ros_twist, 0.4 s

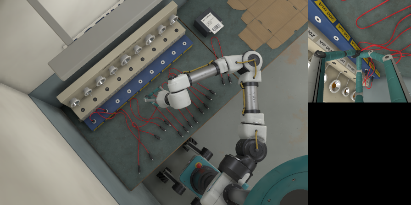R 585 -119 129, 49 19 -85, -37 93 0, 4, tips 0 -18 197, 1 2 199, -5 1 200. Base. Camera 381 68 1525, 12 -13 -98, -76 -64 0

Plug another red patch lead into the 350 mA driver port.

twist: {linear: {x: 0.005, y: 0.010, z: -0.002}, angular: {x: -0.03, y: 0.10, z: 0.32}}
gripper: {position: 0.051}
thumb: {thumb_x: 0.000, thumb_y: 0.000, thumb_z: 0.000}
index: {index_x: 0.000, index_y: 0.000, index_z: 0.000}
middle: {middle_x: 0.000, middle_y: 0.000, middle_z: 0.000}
cmd_vel: {linear: {x: 0.000, y: 0.000}, angular: {z: 0.000}}
